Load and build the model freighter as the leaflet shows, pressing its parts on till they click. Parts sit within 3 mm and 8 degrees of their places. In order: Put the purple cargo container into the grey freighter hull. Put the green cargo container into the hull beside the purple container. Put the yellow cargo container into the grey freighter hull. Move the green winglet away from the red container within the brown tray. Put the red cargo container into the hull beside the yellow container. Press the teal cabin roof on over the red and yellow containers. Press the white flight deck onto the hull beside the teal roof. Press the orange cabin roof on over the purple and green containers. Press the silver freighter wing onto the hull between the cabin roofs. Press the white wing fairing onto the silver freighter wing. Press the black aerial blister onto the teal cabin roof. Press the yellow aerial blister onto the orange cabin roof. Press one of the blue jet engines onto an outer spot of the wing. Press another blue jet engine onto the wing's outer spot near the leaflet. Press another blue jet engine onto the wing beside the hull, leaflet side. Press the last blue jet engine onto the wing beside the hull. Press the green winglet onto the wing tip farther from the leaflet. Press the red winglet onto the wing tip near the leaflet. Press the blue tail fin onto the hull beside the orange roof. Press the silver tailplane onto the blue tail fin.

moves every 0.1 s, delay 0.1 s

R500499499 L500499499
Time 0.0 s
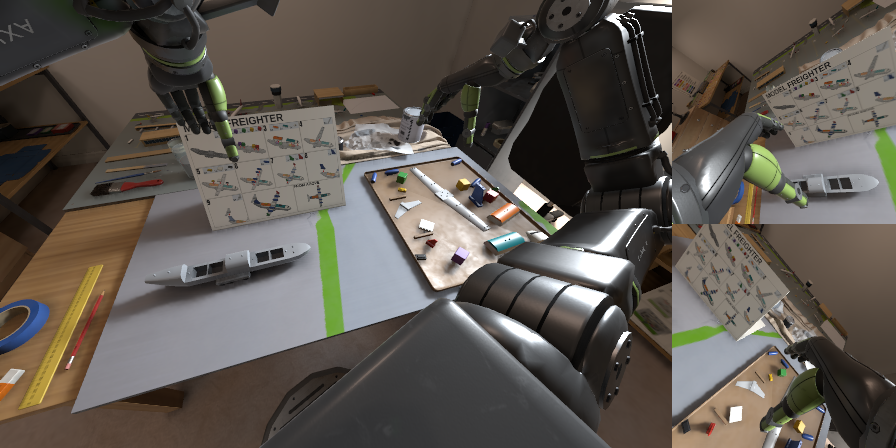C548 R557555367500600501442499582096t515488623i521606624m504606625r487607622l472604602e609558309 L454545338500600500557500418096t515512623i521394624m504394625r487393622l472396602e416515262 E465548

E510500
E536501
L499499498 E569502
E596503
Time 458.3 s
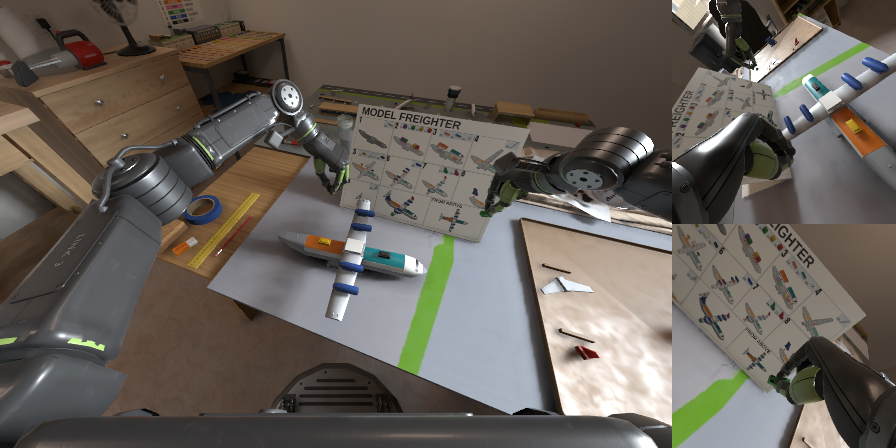C549 R586591342500600500510500600000t515540624i517554625m507545563r490543556l478542551e631544257 L498595362500600500403500525000t515458623i524449625m506450625r490458560l479459554e430554313 E500549

R435498492500479500500e487486530
R437497492500479500500
R441496492500480501500
R448498493500483501500
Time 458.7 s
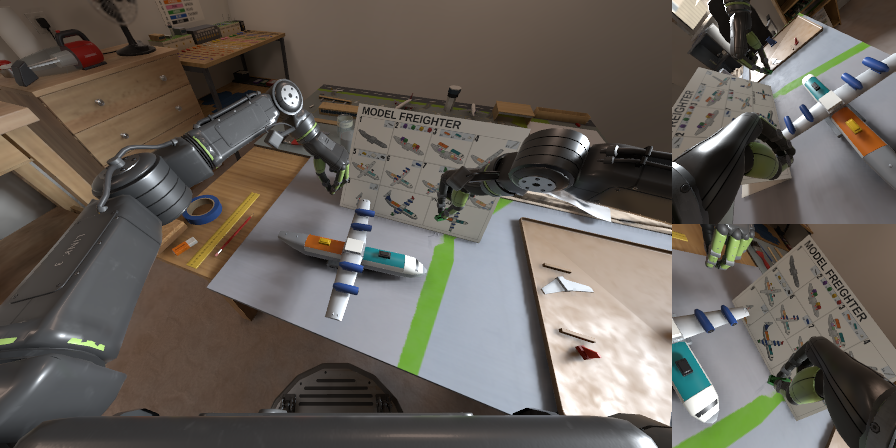C549 R558590338501600500478500597000t515540624i517554625m507545563r490543556l478542551e626538270 L498595362500600500403500525000t515458623i524449625m506450625r490458560l479459554e430554313 E500549

R461498495500487501500
R474498496500491501500
R487499498
R495499499
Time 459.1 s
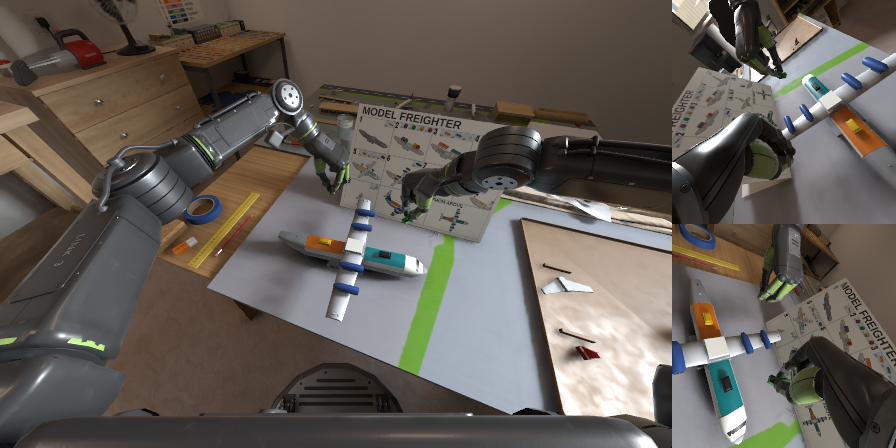C549 R540590336500600500458500591000t515540624i517554625m507545563r490543556l478542551e619536280 L498594362500600500403500525000t515458623i524449625m506450625r490458560l479459554e430554312 E500549

hold
R500498499
Rt503510496
B499502500
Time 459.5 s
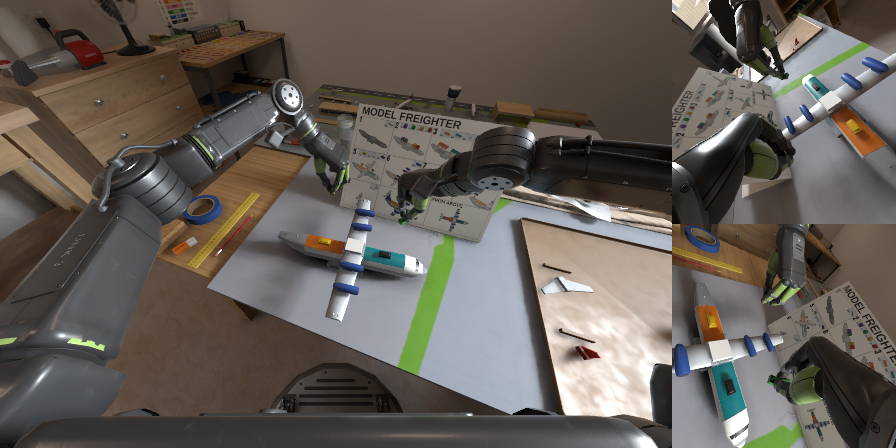C549 R539590336500600500457500590000t515540624i517554625m507545563r490543556l478542551e619535281 L498594362500600500403500525000t515458623i524449625m506450625r490458560l479459554e430554313 E500549

B499503500
hold
hold
hold
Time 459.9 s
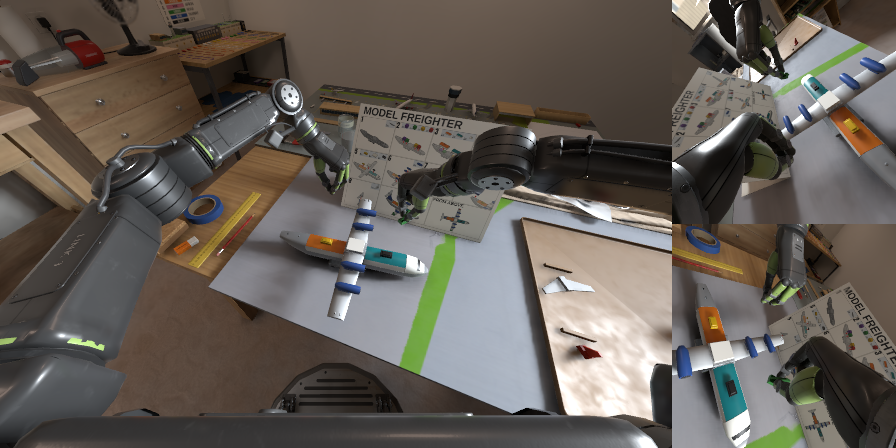C549 R539589336500600500457500590000t516540624i517553625m507545563r490543556l478542551e619535281 L498594362500600500403500525000t515458623i524449625m506450625r490458560l479459554e431554313 E500549

hold
hold
hold
R495499495500494500500 L508499500
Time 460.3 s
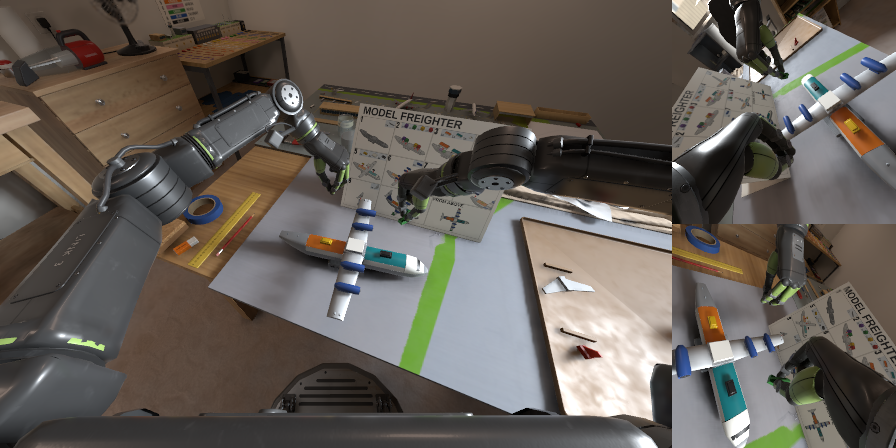C549 R539589336500600500457500590000t516540624i517553625m507545563r490543556l478542551e619535281 L498594362500600500403500525000t515458623i524449625m506450625r490458560l479459554e430554313 E500549

R492500491500487500500 L519499501
R488501485499480500500 L533499501
R484501481499474501500 L542501502
R481501478499469501500 L539508502500499500500
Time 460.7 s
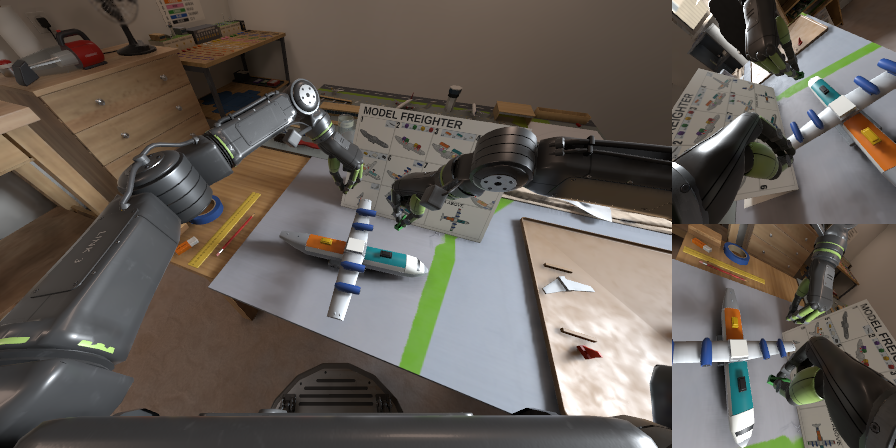C549 R535590331500600499438501578000t516540624i517553625m507545563r490543556l478542551e620536280 L509595363500600500403500525000t515458623i524449625m506450625r490458560l479459554e438554314 E500549

R480501476499465501500 L529515501
R478501475499464501500e494503509 L514519500
R478502475499464501500e491504513 L503518499
R478502475499464502500e489507516 L498510499
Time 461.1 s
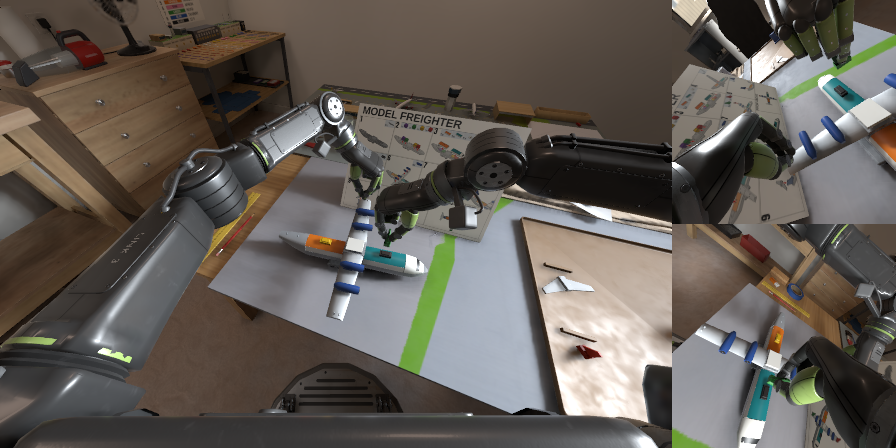C549 R527591321500600498407501537000t516540624i517553625m507545563r490543556l478542551e618538283 L519602364500600500403500524000t515458623i524449625m506450625r490458560l479459554e451556314 E500549

R478502475499465502500 L499502499
R479502475499465502500
R479502475499464502500
R479502475499464502500
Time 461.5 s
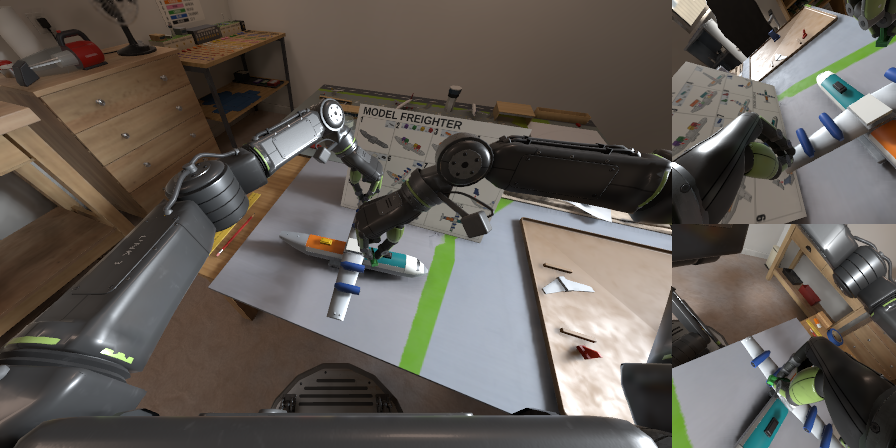C549 R518593310499600496401499483000t516540624i517553625m507545563r490543556l478542551e612542291 L519604364500600500403500524000t515458623i524449625m506450625r490458560l479459554e452558314 E500549

R479502475499465502500e471507525
R479502476499465502500e467506525
R479501475499464502500e463508525
R479501475499465502500e459510524
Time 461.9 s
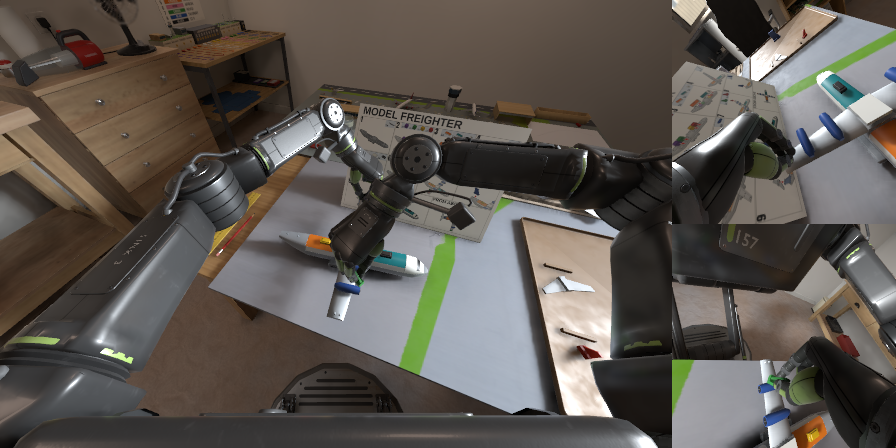C549 R509593299499600495424496435000t516540624i517553625m507545563r490543556l478542551e599545302 L519603364500600500403500524000t515458623i524449625m506450625r490458560l479459554e452558314 E500549

R479503477500466502500e459509521
R482509480499471502500e463508516
R487515483499478501500 Le501501500
R493517490500488501500
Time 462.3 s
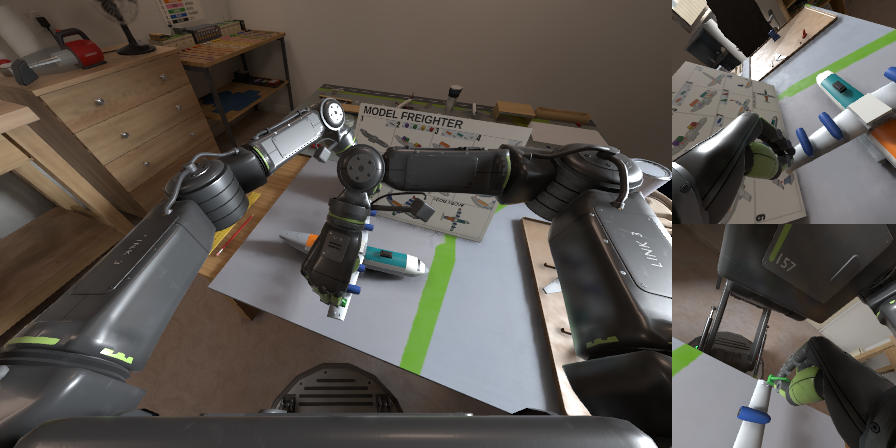C549 R501596290499600493463493407000t516540624i517553625m507545563r490543556l478542551e582548310 L520603364500600500403500524000t515458623i524449625m506450625r490458560l479459554e452557314 E500549

R498518497
R500512500
R500503500
hold
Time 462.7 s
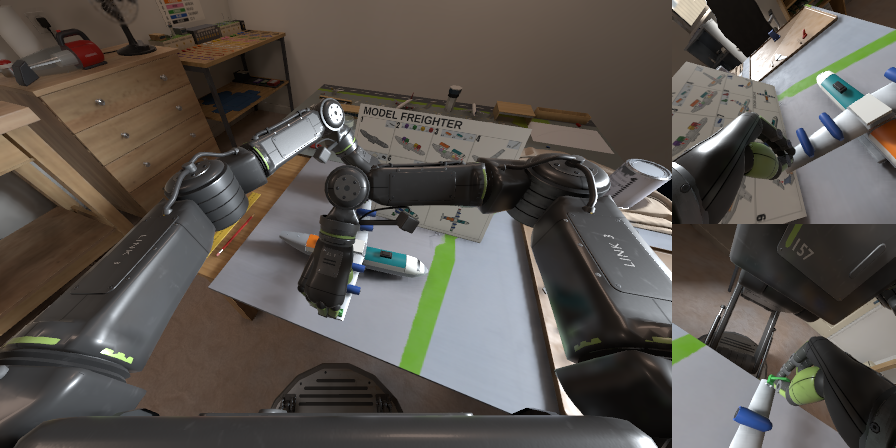C549 R500603289499600493469493405000t516540624i517553625m507545563r490543556l478542551e577553312 L519604364500600500403500524000t515458623i524449625m506450625r490458560l479459554e452558314 E500549

hold
hold
R500499499
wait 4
R500500499
R501500499
hold
hold
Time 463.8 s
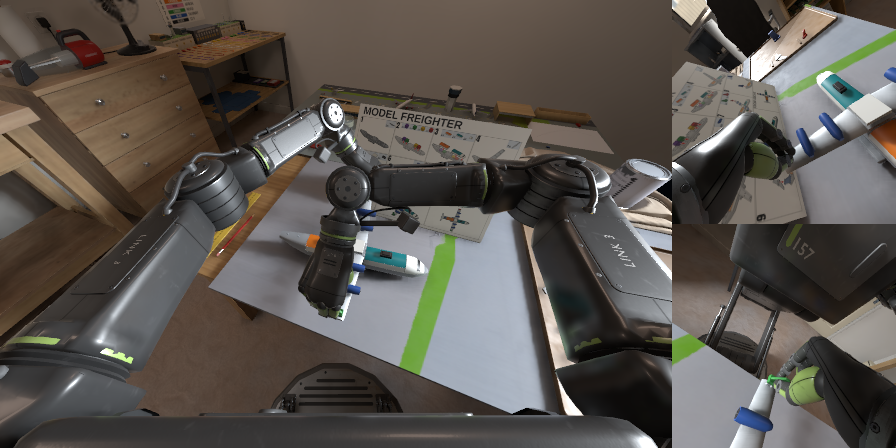C549 R500603289499600493469493405000t516540624i517553625m507545563r490543556l478542551e578553312 L519604364500600500403500524000t515458623i524449625m506450625r490458560l479459554e452558314 E500549

hold
R502501501500500501500
R505503502501501502500
R504502501
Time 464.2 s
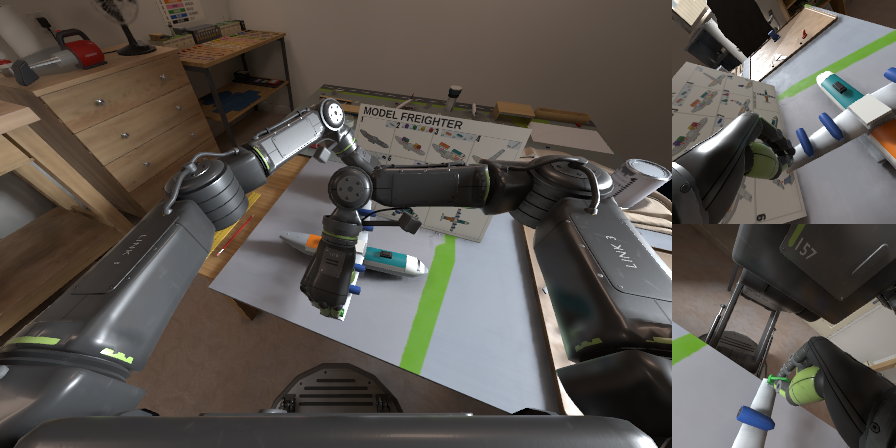C549 R501604289498600493469493405000t516540624i517553625m507545563r490543556l478542551e579554312 L520604364500600500403500524000t515458623i524449625m506450625r490458560l479459554e452558314 E500549

R501500500
hold
hold
hold
R499499499 L502502497
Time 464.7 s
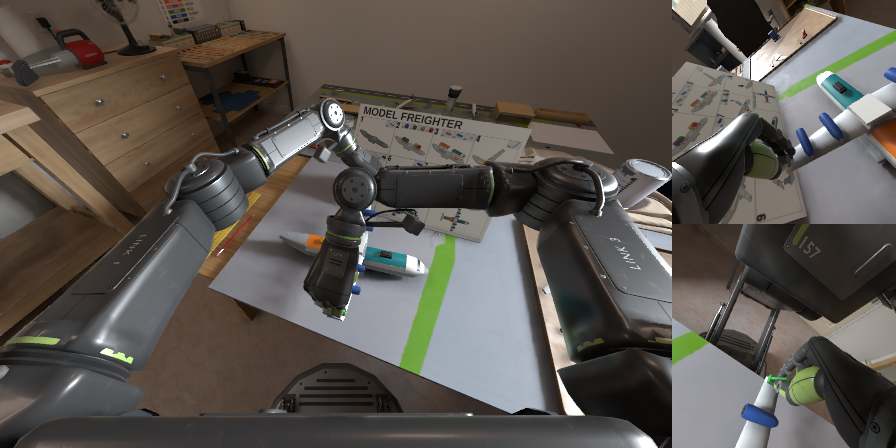C549 R502604290497600494468493405000t516540624i517553625m507545563r490543556l478542551e580554311 L519604364500600500403500524000t515458623i524449625m506450625r490458560l479459554e452558314 E500549

R498500499500500501500 L504505495
R497501499 L504507496
R498502498 L502508498
R498502498t501510497i501489496 L500509498
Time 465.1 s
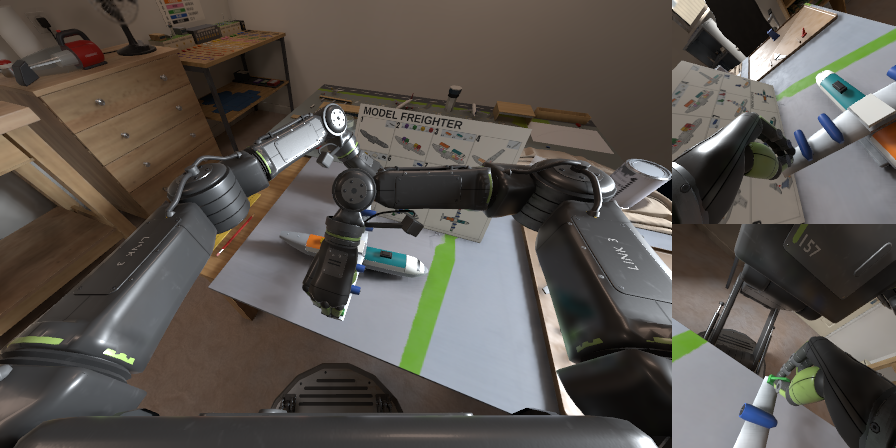C549 R501605289496600493469493405000t516540624i517553625m507545563r490543556l478542551e580555311 L521606363500600500403500524000t515458623i524449625m506450625r490458560l479459554e452559314 E500549

R498502498 L499508498
R498502498 L499504499
R498501498
R498501499
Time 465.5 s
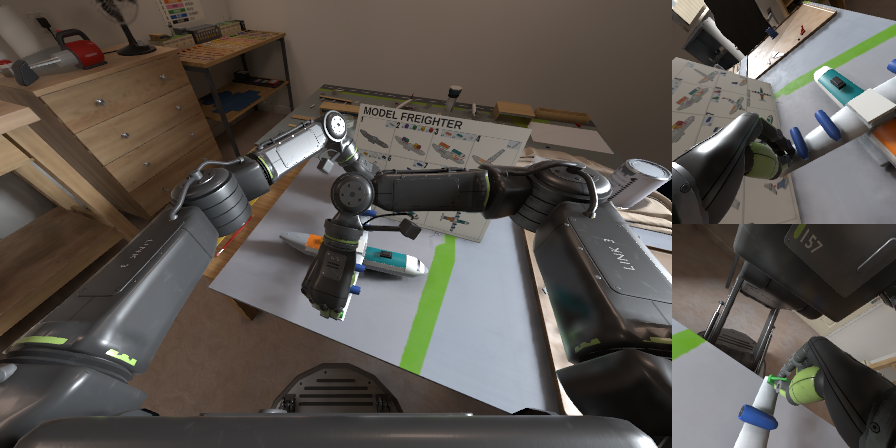C549 R500606289496600494469493405000t516539624i516553625m507545562r490543556l478542551e580555311 L521609363500600500403500524000t515458623i524449625m506450625r490458560l479459554e452561313 E500549

R499501499
R500501499
R500501500
hold
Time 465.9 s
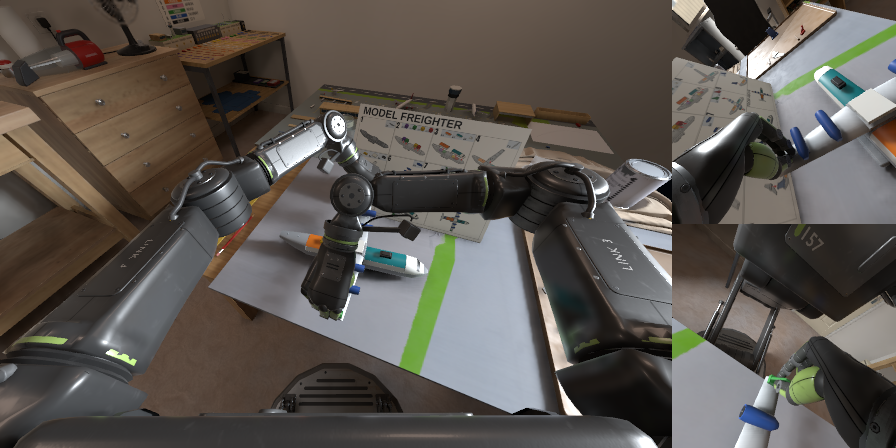C549 R500607289496600494469493405000t516539624i516553625m507545562r490543556l478542551e579556311 L521609363500600500403500524000t515458623i524449625m506450625r490458560l479459554e452561313 E500549

hold
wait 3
Rt503518493i504481491m500500501r500500501l500500501 L501501499
R500501500t504529486i506471484 L502502499
R500503500t505532483i507469481 L501503499
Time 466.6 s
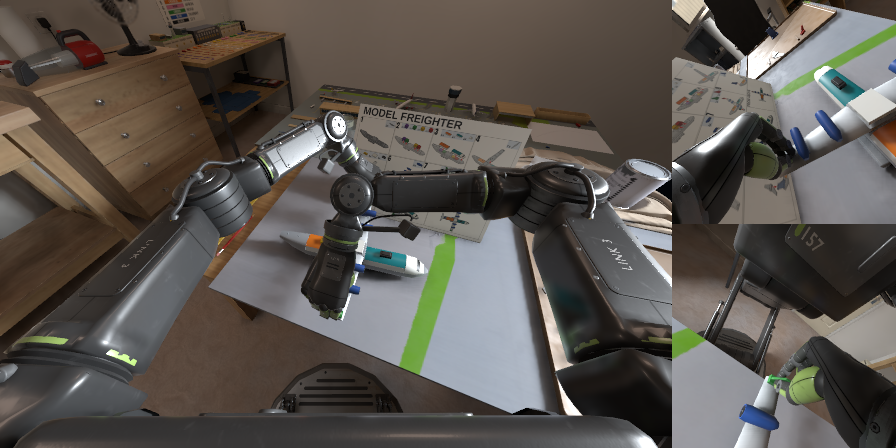C549 R500607289496600493469493405000t516540624i516553625m507545563r490543556l478542551e579556311 L521609363500600500403500524000t515458624i524450625m506450625r490458560l479459554e453561313 E500549

R500505500r500500499l500500499 L500505499t501492498i499504499m500504498r500501501l500501501
R500506499t505531484i507469481 L500507499t502479492i497510496m499509495
R500508499m500500499 L500509499t504468484i495515493m498514491r500500499l500500499
R501510500 L500511499t504468483i495515492m498514491r500499497l501499498
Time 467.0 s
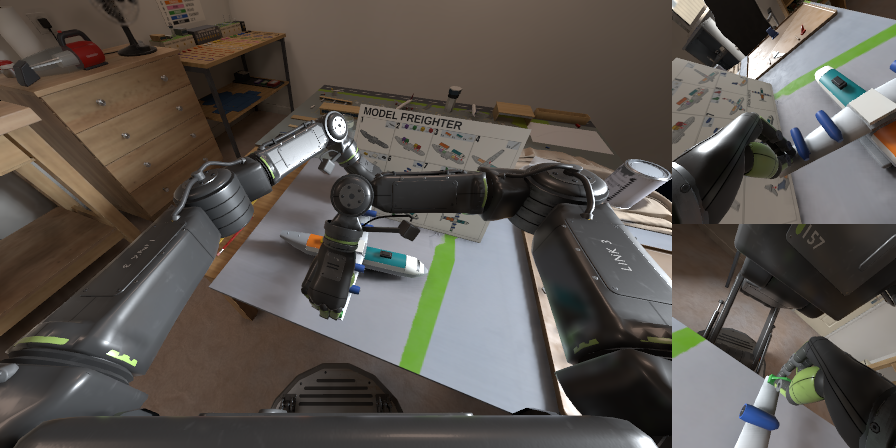C549 R500607290496600494469493405000t516541624i517553625m507545563r490543556l478542551e580557312 L522610363500600500403500524000t515456624i524452625m506452624r490459561l478460555e453561314 E500549

R501512500t504532484i507469482 L499513499t504471484l501499498
R500514499 L498515500t504473485i495513494m498512493r500499498l500499498
R500516500 L498517501t504475486i496512494m499511493r500499498
L498518500t503478488i496510495m499510494
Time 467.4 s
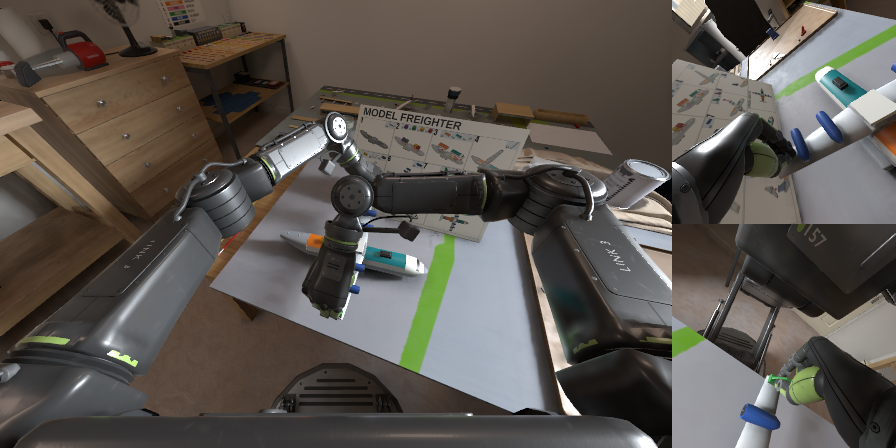C549 R500608290496600494468493405000t516541623i516553625m507545563r490543556l478542551e580557312 L522609364501600501403501524000t516454623i525454624m506453624r490458558l478459552e454562314 E500549

R501514500 Lt504472484i494511494m499513492
R501510500 L496514500
R500506500 L496509502500500501500m500512492l500499499
R500502500 L496505502
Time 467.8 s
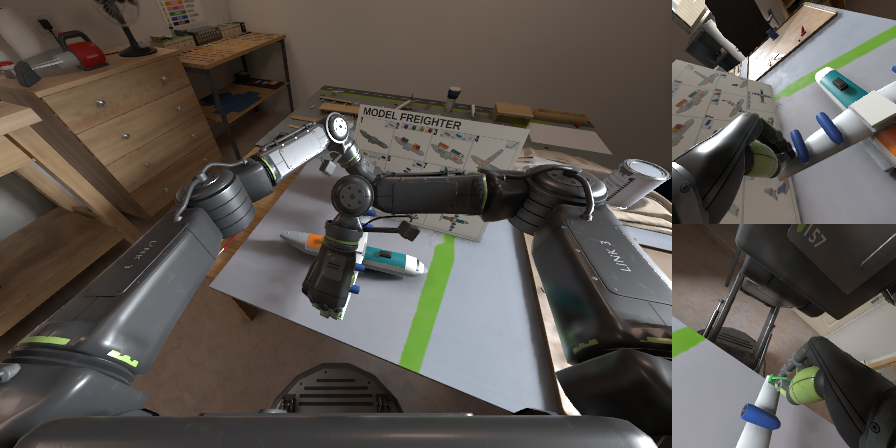C549 R500608290496600494468493405000t515541623i516553625m507545563r490543556l478542551e580557312 L523610363501600500403501524000t514452622i523455623m505453624r490457557l478459552e454562314 E500549

R500498499 L496500501r500499499
R500497499 L497497500e497495501
R500497499 L498495499
R500496499 L499494498
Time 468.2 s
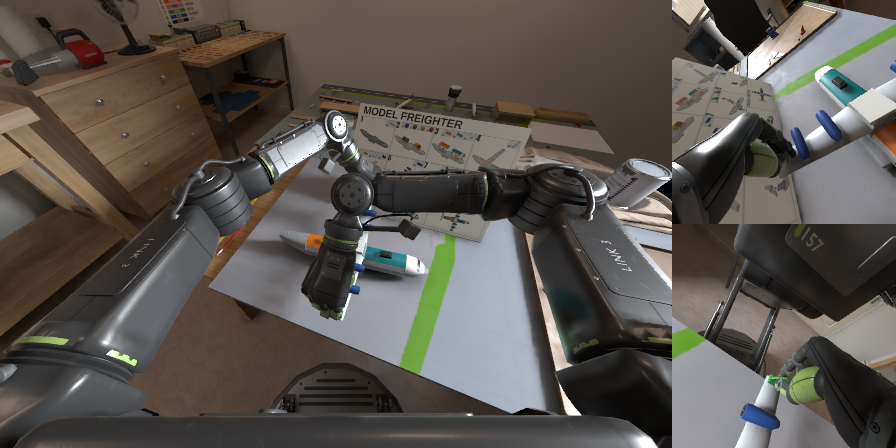C549 R500606289496600493468492405000t515541624i516553625m507545563r490543556l478542551e580557311 L522609363500600500403500524000t515452622i524453624m506452624r490457556l478458551e453560313 E500549

R500496499 L500495498
hold
hold
Lt502482490i497508496m498509495r499499498l500499498
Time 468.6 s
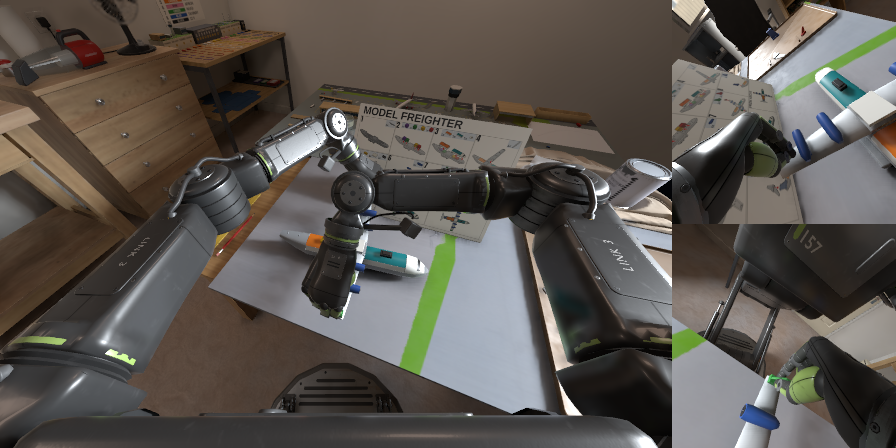C549 R500606289496600493468493405000t515541624i516553625m507545563r490543556l478542551e580556311 L522608363500600500403500524000t515452622i524453624m506452624r490456556l478458551e452559313 E500549

Lt500490494i499504498m498505497
Lt499499498i499500500m497501500r499499498
Lt498505500i500497501m497497501
Lm500497502r500501502l501501502
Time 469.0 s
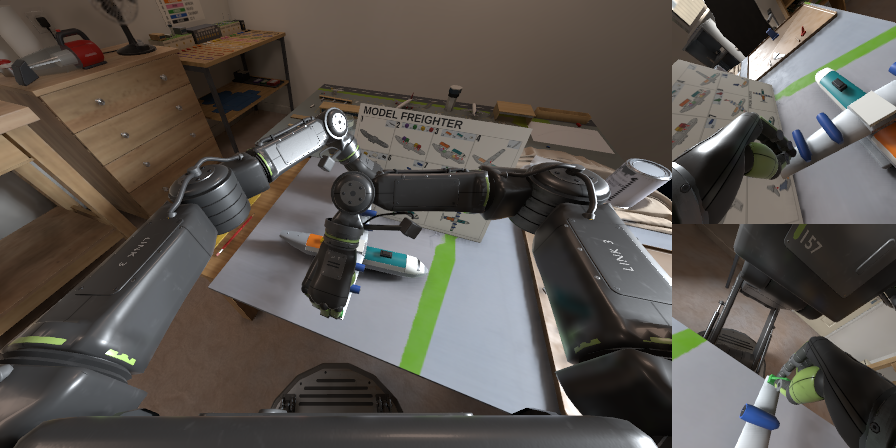C549 R500606289496600493468493405000t515541624i516553625m507545563r490543556l478542551e580556311 L522608363500600500403500524000t515453621i525452625m504452624r489456554l477457549e452559313 E500549

Lt499504501i501498501r500502504l501502504
Lt499504501r500502504l501502504
R499500498 Lr500501503l501501503
R499502498t503525488i505476487 Ll501501502
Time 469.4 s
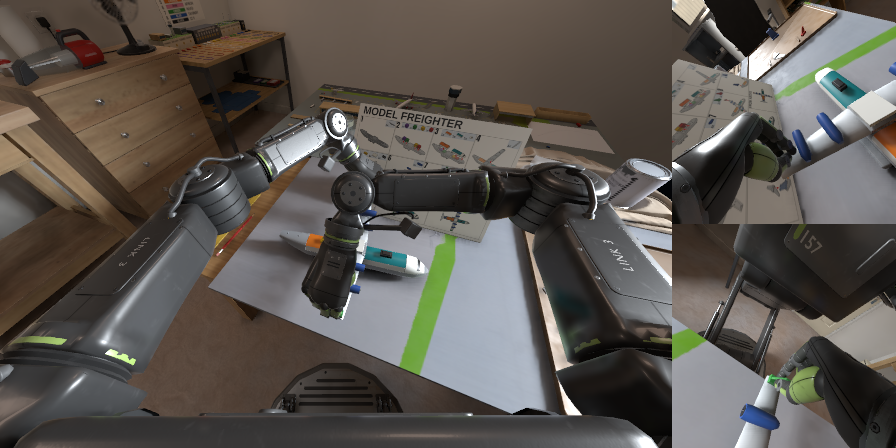C549 R500606289496600493468493405000t515541624i516553625m507545563r490543556l478542551e580556311 L522608363500600500403500524000t515456621i526449626m505450625r490458558l478459553e452559313 E500549

Rt501509497i502491497 Lt499501500i499501500r500500501
Rt500499500i500501500 Lt500495498i498504499m500502499r500500501
R500499500t500497500i499503500 Lt501483492i496510495m499509495
Rt500495500i499504500 Lt502479491i496511495m499510494r500499498l500499498
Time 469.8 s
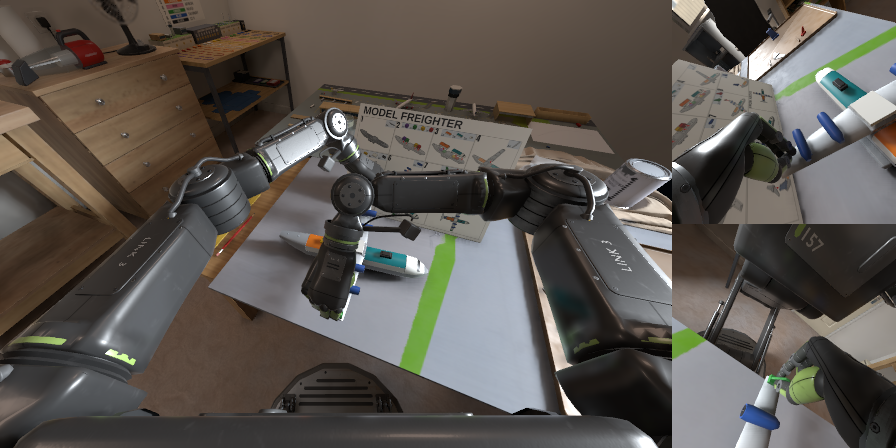C549 R500607289496600493469493405000t515539624i517555626m507545563r490543556l478542551e580557311 L522608363500600500403500524000t515456621i525451625m504450625r490458560l479460554e452559313 E500549

Rt500494500i499506500m500499505r500498504l501499504 Lt501490496i498505498m501505498
Rt500496500m500499504r500499504l500499503 Lt500502501i499499501m502499501r500499497l500499498
Ri500503500m500499507r500498507l501498506 Lt499509503i500497501m502496502r500499498l500499498
R499499499m500500504l500500503 L499497499r500500499l501500500
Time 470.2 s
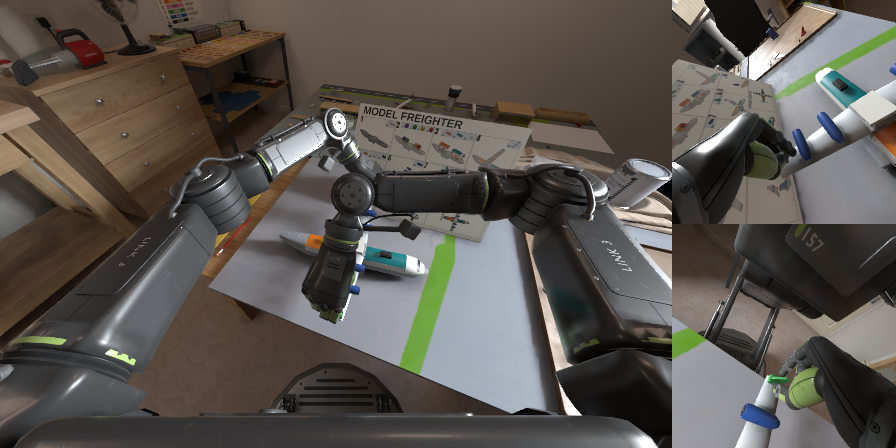C549 R500607289496600493469493405004t515533624i516561625m507544567r490541559l478540554e580557311 L522608363500600500403500524000t515450619i525451625m504452624r490457557l478459552e452559313 E500549

R499494499m500501504r500500503l500500503e498492501 L500492499t498508502r500501501l501501501
R500487499m500500502r500500502l500500502e501490500 L500485499r500501502l501501502
R500480499m500500502r500500502e501491500 L499478498r500501502l500501502
R499478499m499500502e499488501 L499474499t497507502i501498501r500501502
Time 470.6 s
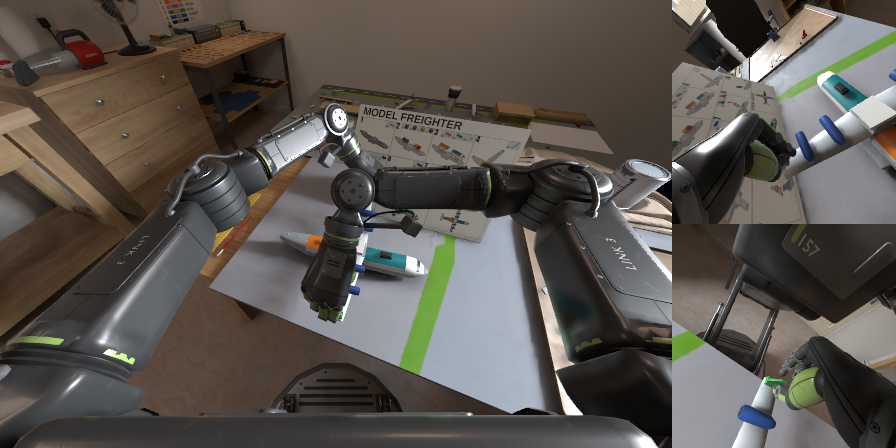C549 R500604289496600493468493405004t515533624i516561625m507544571r490540564l478540558e580556311 L522605363500600500403500524000t515452619i525451625m504452624r490458558l479459553e452559313 E500549

R499480499r500500501l501500501 L499478498l500500501
R499482499m500500502 L500480499t497507502
R500491499 L499490499t496508502i501498501l501500501
Rl500499501 L499496499m500497502
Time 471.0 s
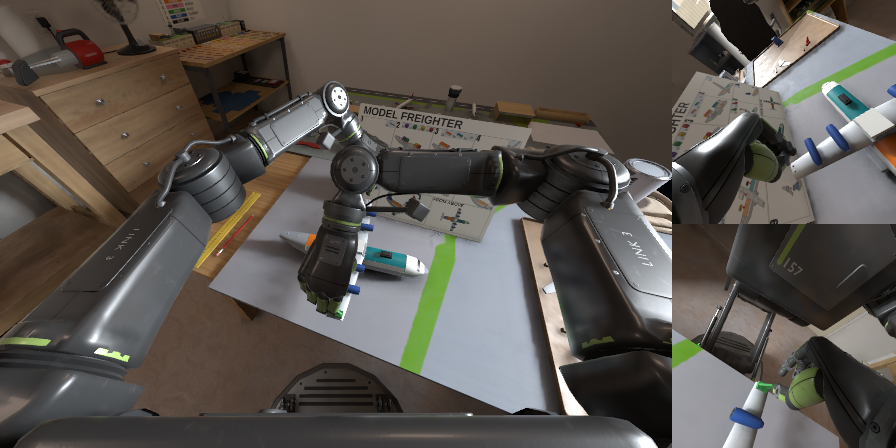C549 R500595289496600494469493405004t515533624i516561625m506544574r490540566l479540559e580550311 L522595363500600500403500524000t515452619i526450626m505452624r490459560l478460554e452553314 E500549

Lt496508502
hold
R500499500500501500500t500497500i499502500
R504498504500505499500 Lt496513502i500499500m500495502r500501506l500501505
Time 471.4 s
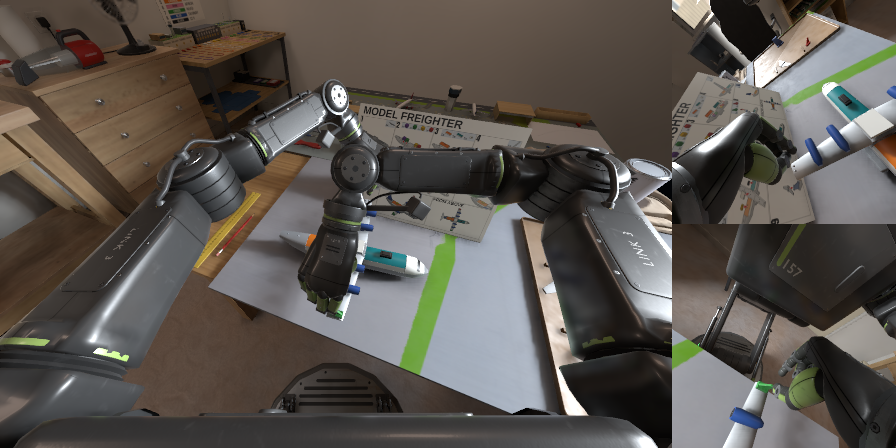C549 R500595289496600493468493405004t515533624i516561625m506544574r490540566l479539560e580550311 L522594363500600500403500524000t515456619i527448626m505452625r490459560l479460555e452553314 E500549

R509498510500511499500 L500499499t497510502i499499500
R515497517500518498500 Lt499507501i499500500
R519497523501524498500 Lt501503502m501500500
R523496528501529498500e538493480 Li499501500
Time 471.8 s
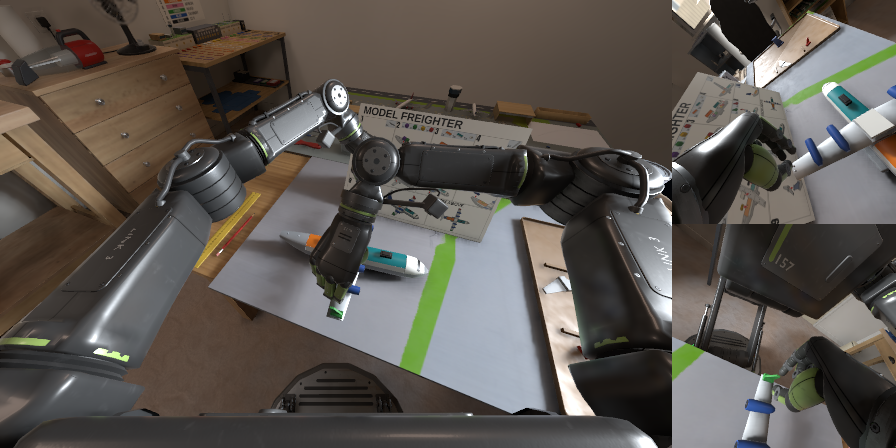C549 R505594295497600494449493414008t515530624i515563625m506544574r490540566l479539560e587549309 L522595363500600500403500524004t511467621i526448626m505448627r490460566l479461560e452553314 E500549

R525496531501533498500e540491476 Lt502504501i499501500m501501499
R526495532501534497500e537494475 Lt503490497i497507497m500507496r500500499l500500499
R526496532501533497500e531495476 Lt504477491i496513494m499513492r500500497l501500497
R526496532501533498500e527493476 Lt504470487i495515492m498515491
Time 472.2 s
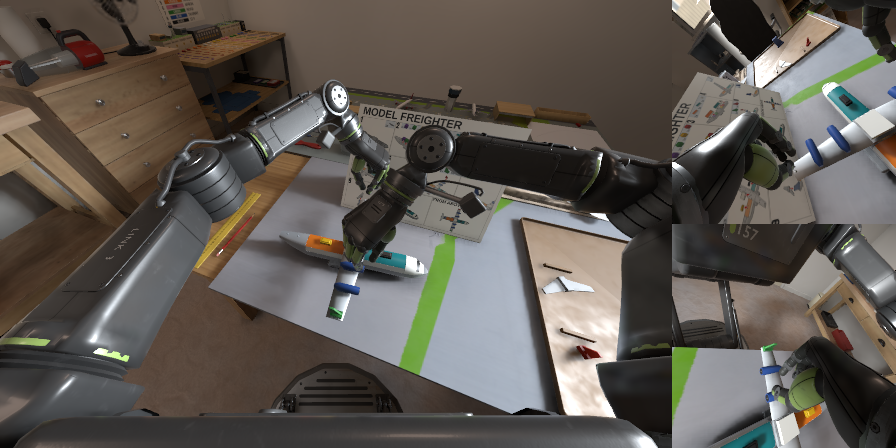C549 R517593309498600496414496449008t515530624i515563625m506544574r490540566l479539560e603547299 L522595363500600500403500524000t514464621i523453624m506452624r490460565l478461559e452553314 E500549

R526495532501533498500e525494476 Lt503479491i497509495m498510494r500500497l501499497
R526495531501533498500e520493478 Lt502488496i498505498m497505497r500500497l501499497
R525496531502533498500 Lt501497499i499500500m498501499r500500497
R523496529502530498500 Lt500506501i499497501m499497501r500500497l500500498
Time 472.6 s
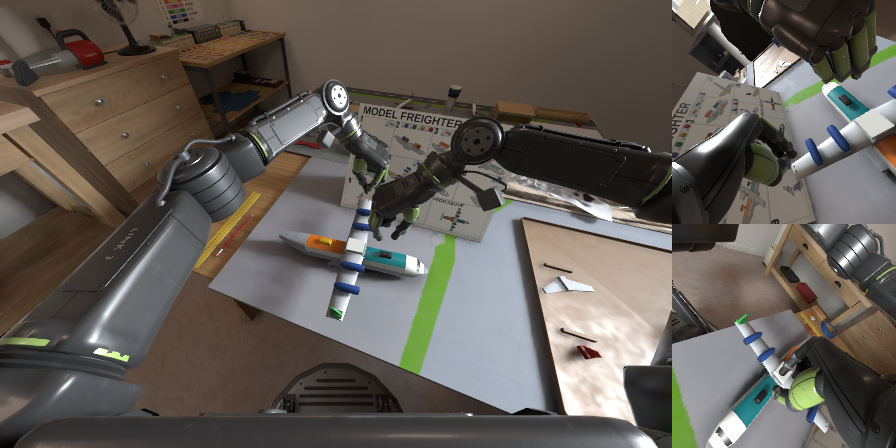C549 R528591324499600498400499497008t515530624i515563625m506544574r490540566l479539560e614543289 L521594363500600500403500524000t515458620i525454624m505454623r490460561l479460555e452552314 E500549

R520496525501526499500 Lt500508502i500497501m501496502r500499497l500500498
R515497518501520499500 Li500498501l500499498
R509497511501513499500 Lt500498500i499502500m500502500r500498500l500499500
R504498505501506499500 Lt502483494i497509496m500509495l500500501
